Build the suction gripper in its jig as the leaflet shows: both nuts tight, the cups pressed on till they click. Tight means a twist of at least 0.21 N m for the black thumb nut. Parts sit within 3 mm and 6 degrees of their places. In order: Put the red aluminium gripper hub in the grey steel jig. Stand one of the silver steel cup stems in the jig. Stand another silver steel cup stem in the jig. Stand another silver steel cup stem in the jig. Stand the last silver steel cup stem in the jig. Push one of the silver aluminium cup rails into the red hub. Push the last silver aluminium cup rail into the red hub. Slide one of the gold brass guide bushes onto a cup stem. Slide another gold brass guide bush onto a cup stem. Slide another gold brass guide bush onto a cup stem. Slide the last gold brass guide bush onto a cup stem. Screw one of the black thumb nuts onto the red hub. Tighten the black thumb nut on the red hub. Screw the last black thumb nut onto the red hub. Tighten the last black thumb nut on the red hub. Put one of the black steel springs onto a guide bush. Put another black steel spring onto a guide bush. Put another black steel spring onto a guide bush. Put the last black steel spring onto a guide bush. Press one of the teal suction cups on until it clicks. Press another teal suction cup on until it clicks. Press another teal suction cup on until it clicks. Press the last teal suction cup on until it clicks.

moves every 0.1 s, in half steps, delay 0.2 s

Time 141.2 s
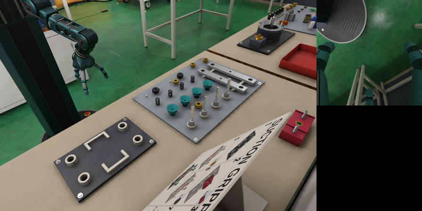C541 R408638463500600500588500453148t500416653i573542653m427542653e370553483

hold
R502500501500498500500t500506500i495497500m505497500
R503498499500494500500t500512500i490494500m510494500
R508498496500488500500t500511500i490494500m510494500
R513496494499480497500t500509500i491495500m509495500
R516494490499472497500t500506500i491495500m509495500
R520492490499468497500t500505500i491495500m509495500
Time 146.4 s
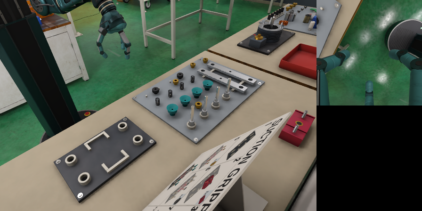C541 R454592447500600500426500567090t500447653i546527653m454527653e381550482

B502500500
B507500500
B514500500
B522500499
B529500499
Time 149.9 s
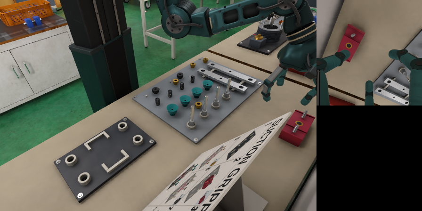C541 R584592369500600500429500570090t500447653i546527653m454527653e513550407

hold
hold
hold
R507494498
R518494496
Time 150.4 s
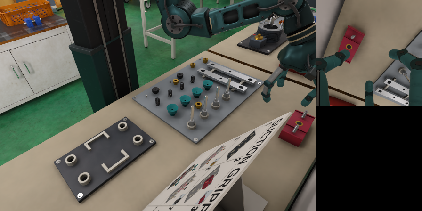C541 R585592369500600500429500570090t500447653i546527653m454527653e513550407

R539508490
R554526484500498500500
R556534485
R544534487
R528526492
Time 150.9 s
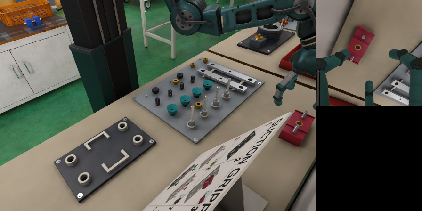C541 R595596366499600500428500569090t500447653i546527653m454527653e522546403

R512516496501498498500
R504508499
hold
hold
hold
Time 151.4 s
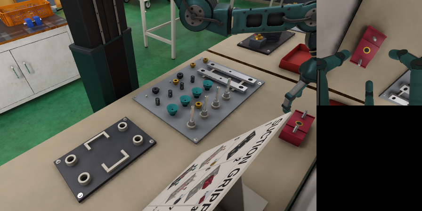C541 R599601365500600500427500569090t500447653i546527653m454527653e526544402

R496512494
R492526491
R492544491500502500500
R496554492
R499554497
R500546500
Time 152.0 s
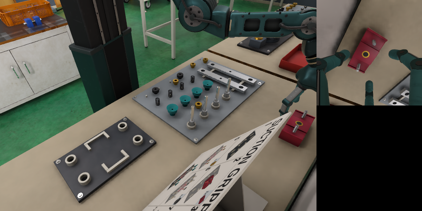C541 R598608363500600500428500569090t500447653i546527653m454527653e525543401

R499532502
R500520500
hold
R500502500
hold
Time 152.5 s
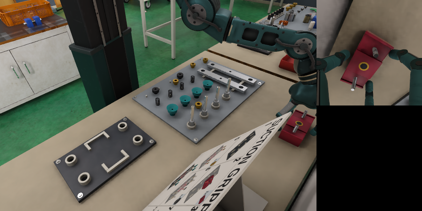C541 R598618363500600500428500569090t500447653i546527653m454527653e527542400

hold
Rt500503500i498499500m502499500
Rt500508500i493496500m507496500
Rt500512500i490494500m510494500
Rt500510500i490494500m510494500
Rt500503499i496498499m504497499
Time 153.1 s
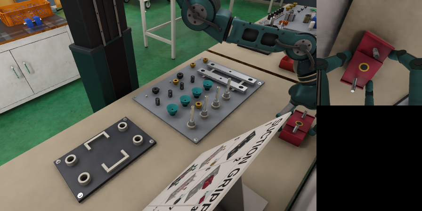C541 R598618363500600500428500569078t500454653i541524653m459524653e527543400

Rt500510497i489494497m511494497
Rt500516496i482490495m518490495
Rt500517496
R501496498t500521496i483490496m517490496
R500488500t500520496i486491496m515490496
R498476499i487491496m514491496
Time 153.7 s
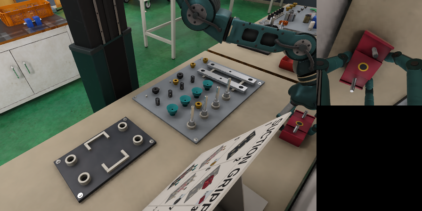C541 R598618363500600500428500569069t500453652i535520652m465520652e527543400

R490454499500504500500i488491496m512491496
R476436496500508500500i488490496m511491496
R449432494498516499500i489490497m511490497
R423436491500524500500i489489497m511490497
R406452490500530500500i489489497m510489497
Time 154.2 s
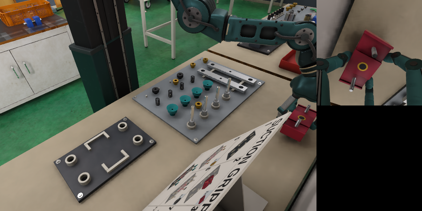C541 R594607362500600500431500573067t500453653i534520652m466520652e520547403

R400466490500534500500i490488496m510489496
R394480488499534502500i490488496m510488496
R394488488499534502500i490487496m510488496
R394494488501536503500i491487496m509487496
R394496488501536503500i491487496m509487496
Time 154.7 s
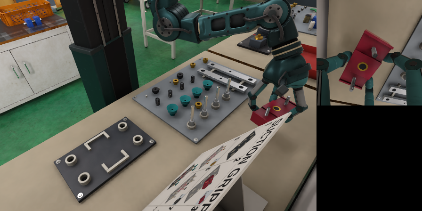C541 R568597360501600500455501590067t500453653i534520652m466519652e502553409

R392496488499536502500i491487496m508487496
R392498490499536502500i492486496m508487496
R394498488499534502500i492486496m508487496
R394496488499534502500i493486497m507486497
R394496488497534501500i493486497m507486497
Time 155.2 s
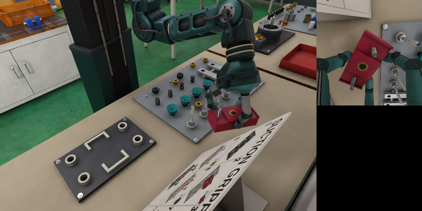C541 R538597356500600501488499599067t500453653i534520652m466519652e487555417

R394496488499534502500i493486497m507486497
R396496489499534502500i493486497m506486497
R394496488499536502500i494485497m506486497
R394496488499536502500i494486497m506486497
R394498488499534502500i494486497m506486497
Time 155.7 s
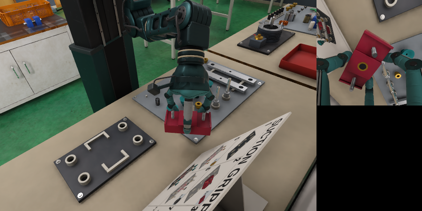C541 R509596353501600501521499598067t500453653i534520652m466520652e481555427

R396498489499534502500i494486497m506486497
R394500488499534502500i494486497m506486497
R395504486497534503500i494485497m506486497
R397508487499534504500i494485497m506486497
R404516490499530502500i494486497m506486497
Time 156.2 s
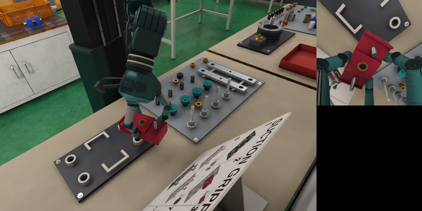C541 R480597350501600501552499585067t500453653i534520652m466520652e485555429

R415524489499526502500i494486497m506486497
R437530492499520502500i494486497m506486497
R460532495499514504500i494485497m506486497
R480526496i494485497m506486497
R494516498499502502500i494485497m506486497
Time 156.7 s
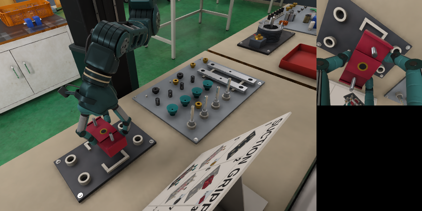C541 R458603348501600500572499570067t500453653i534520652m466520652e486555423

R498506499i494485497m506486497
Ri494486497m506486497
Ri494486497m506486497
Ri494485497m506486497
R502498501i494485497m506486497
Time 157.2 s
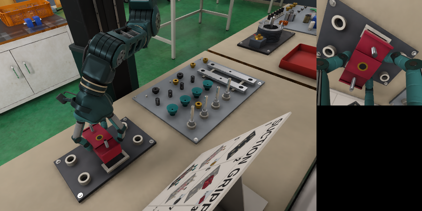C541 R456607347500600500573500568067t500453653i534520652m466520652e486555423

R503508503i494486497m506486497
R503516503i494486497m506486497
R503520503i494486497m506486497
R503518503497498501500i494486497m506486497
R503514503i494486497m506486497
R502508501i494486497m506486497
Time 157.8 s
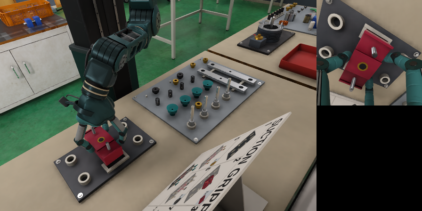C541 R457611348500600500573500568067t500453653i534520652m466520652e487555424

R500506500i494486497m506486497
R500506500i494486497m506486497
R500506500i494486497m506486497
R500506500i494485497m506486497
R500502500i494485497m506486497
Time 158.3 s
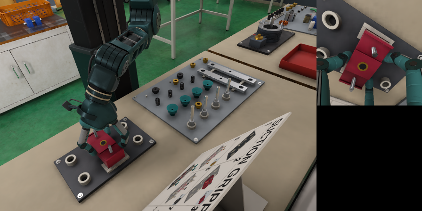C541 R457614348500600499573501569067t500453653i534520652m466520652e487555425

Rt500521495i494485497m505486497
Ri494485497m505486497
Ri494486497m506486497
R500500500t500516497i495489498m504489498
Rt500505499i498496499m501496499
Rt500499500i501500500m499500500
R500500500t500499500i501501500m499501500
Rt500499500i502501500m498501500
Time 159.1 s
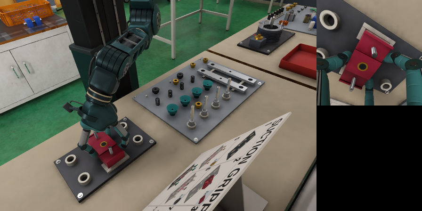C541 R457615348500600499573501569069t500451652i534520652m466520652e487555425

Rt500499500i502501500m498501500
Rt500495500i507504500m493504500
Rt500492500i512507501m488507501
Rt500495500
Rt500500499i505503500m495503500
Rt500503500
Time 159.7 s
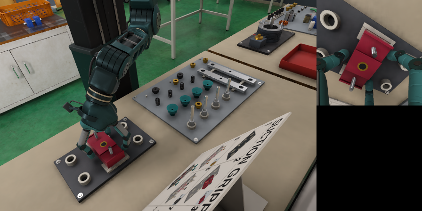C541 R457615348500600499573501569092t500443653i546526653m454526652e487555425

Rt500503500
hold
hold
R500490500
R500480500
R500478500
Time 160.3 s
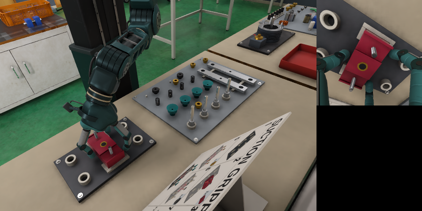C541 R457615348500600499573501569091t500446652i547527652m454527652e487555425

R500482500
R500488500
hold
hold
hold
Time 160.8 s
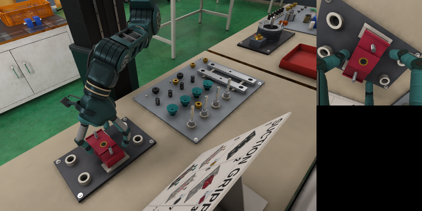C541 R457611348500600499573501569091t500446652i547527652m454527652e487555425

R500490500t500506500i495497500m505497500
R500478500t500511500i490494500m510494500
R504460501t500512500i489494500m511494500
R512446502t500512500i490494500m510494500
R542446506500496500500t500512500i490494500m510494500
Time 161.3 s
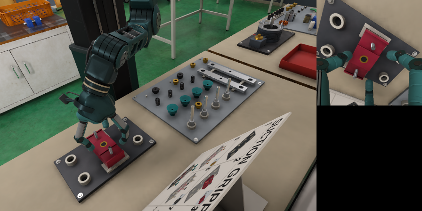C541 R458606348500600499573501569072t500456653i539522652m462522652e487555425

R575458510502494501500t500512500i490494500m510494500
R592472514502492501500t500512500i490494500m510494500
R601482514501492498500t500511500i490494500m510494500
R603488513501492498500t500505500i491495500m509495500
R603492513501492498500t500504500i496497500m504498500
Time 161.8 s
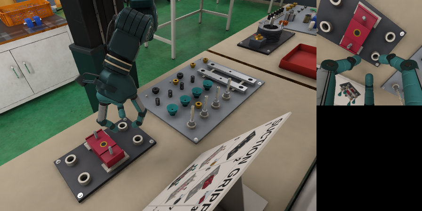C541 R477595351499600499569502573037t500475653i524514652m476514652e484555428

R603494513503492499500t500502499i499499499
R605496514503490499500t500506498i495497498m505497498
R605498514501490498500t500501499i498499499m502499499
R605496514501492498500t500504499i494496498m506496498
R605496514503492499500t500507498i490494496m509495496
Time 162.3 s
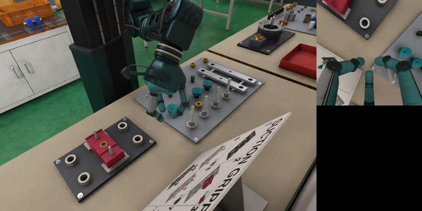C541 R506593355499600499562502578022t500481651i517510651m483510651e483555422

R605496514503492497500t500508497i489494495m511494495
R605496514501492498500t500495502i505503503m495503503
R603496513501490498500
R603496513503490499500i509505504
R605494514503492499500
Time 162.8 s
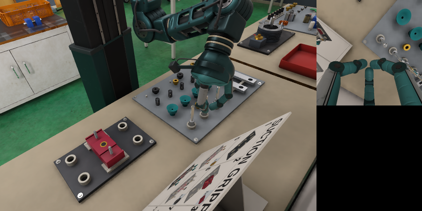C541 R535592359499600499556501583018t500481652i514508651m485508651e495555412

R605494514501492498500
R603496513501490498500
R601496512501490498500
R601496514501492498500
R594496514501492498500
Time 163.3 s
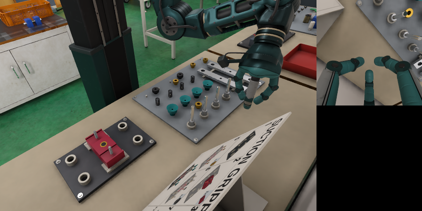C541 R563591362499600500548501588025t500479652i518510652m482510653e514549405

R585498511501492498500
R569500508
R551502506500496500500
R532504504
R518504504501498498500
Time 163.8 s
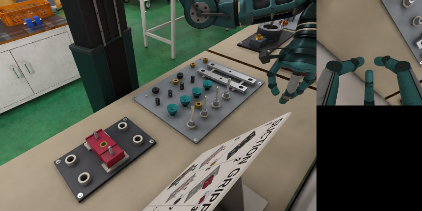C541 R585591365499600500543500590025t500479652i518510652m482510653e531541403

R508502501
hold
R500500500
hold
B499500499
B493500494
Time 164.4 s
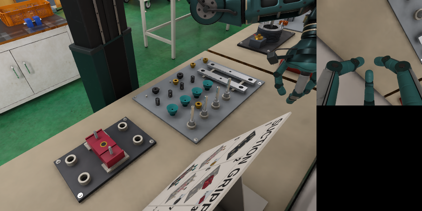C541 R587591366500600500542500591025t500479652i518510652m482510653e532540403

B481500484
B467501472
R489494503 B455502463
B447502457
B442502454
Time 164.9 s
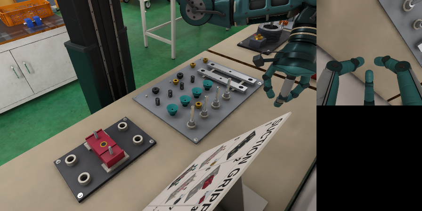C541 R571592363499600501549500587025t500479652i518510652m482510653e519540405

B440503452
R504502499 B442503453
B448502459
B457501466
B469501474
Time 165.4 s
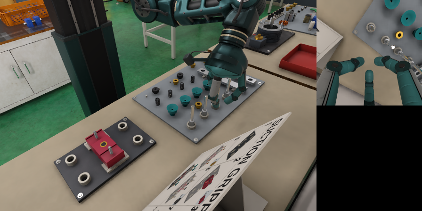C541 R531591365500600500564500577025t500479652i518510652m482510653e488540414

R505502497 B481501484
R508504496
hold
hold
hold
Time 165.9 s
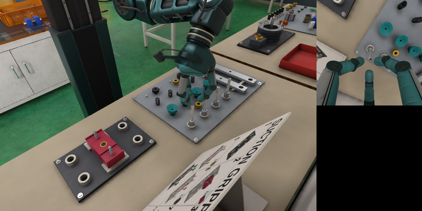C541 R521591367500600500568500574025t500479652i518510652m482510653e480540418

R497498503
hold
hold
hold
hold
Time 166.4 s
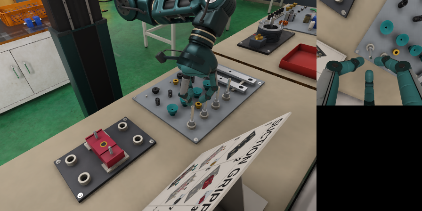C541 R521591367500600500568500574025t500479652i518510652m482510653e480540418

R499516502
R497532508
R495546509
R497556503
R500560500
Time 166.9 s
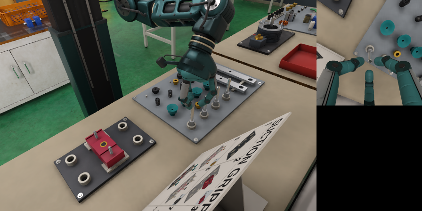C541 R520598368500600500568500574025t500479652i518510652m482510653e479540419

R502552501
R502538501
R500522500
hold
R500502500
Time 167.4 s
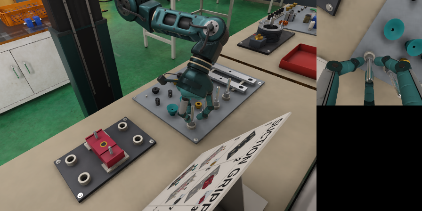C541 R521610368500600500568500574025t500479652i518510652m482510653e480540419

hold
hold
Rt500503500i498499500m503498500
Rt500505500i496498500m505497500
Rt500505500i496498500
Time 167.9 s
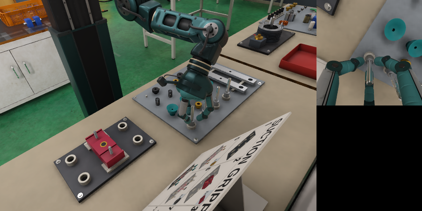C541 R521610368500600500568500574024t500480652i518510652m482510653e480540419

Rt500505500i496498500m505497499
Rt500505500i496497500m505497500
Rt500505500i496497500m505497500
Rt500505500i495497500m505497500
Rt500501500i495497500m501499500
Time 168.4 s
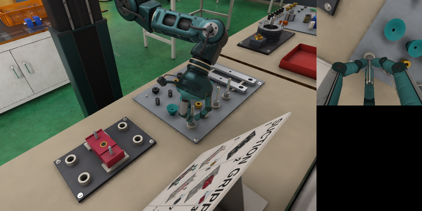C541 R521610368500600500568500574009t500488653i512507653m490506653e480540419

Rt500505497i494497496m507496496
Rt500509494i489493492m513493491
R500498500t500510494
R500488500t500509496m512493493
R496478499
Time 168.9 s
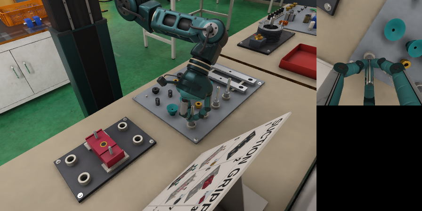C541 R521610368500600500568500574005t500490652i510506652m491505652e480540419

R475470492
R451466484
R424470475t500510495i488493493m513492492
R406478467t500511494i486492491m515491490
R396484466t500512493i484491490m516490489
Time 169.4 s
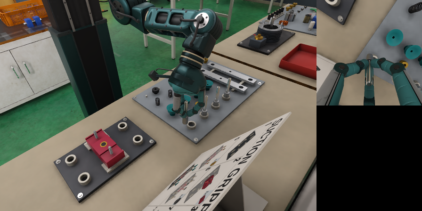C541 R511602364500600500568500574005t500490652i510506652m491505652e472544420

R397484466
R398486464
R398486464
R397486466
R396488466
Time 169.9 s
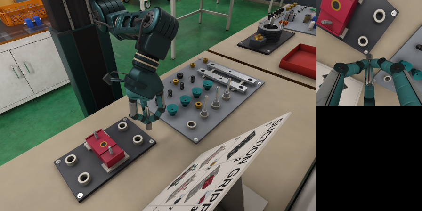C541 R482598355501600501568499574004t500490652i510506652m491505652e457550422

R398488464
R398490464
R398492464
R397496466
R403504468
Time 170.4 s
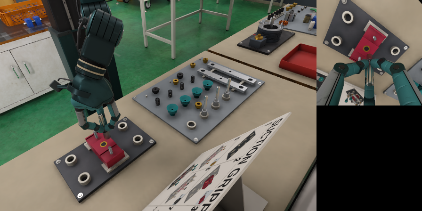C541 R453595345501600501568499574004t500490652i510506652m491505652e448550420

R415514472
R435524479
R456532486
R478528491
R492518497
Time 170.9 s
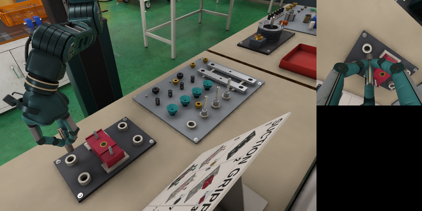C541 R432600338501600501568499574004t500490652i510506652m492505652e441549416

R500510500t500510495i487492492m514492492
Rt500508496i489494493m511493493
hold
Ri489494494
hold
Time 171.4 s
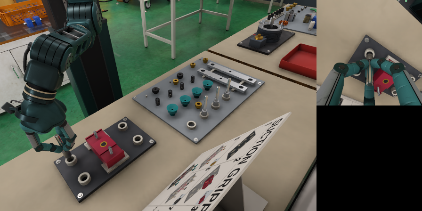C541 R431603337500600500568500574005t500490652i510506652m491505652e441549416

R500506500498500499500
R502512501
R502512501
R500508500
R500510500i488493493m512493493
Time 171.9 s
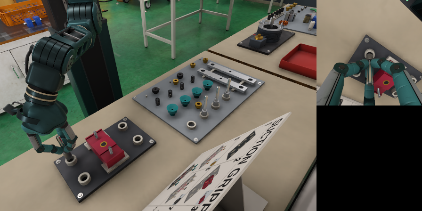C541 R432605337500600499568500574005t500490652i510506652m491505652e441550417

R500512500t500510495i486492492m514492492
R500512500t500511494i485491490m515491490
R500512500t500512494i484491490m516491490
R500510500
R500508500498500499500
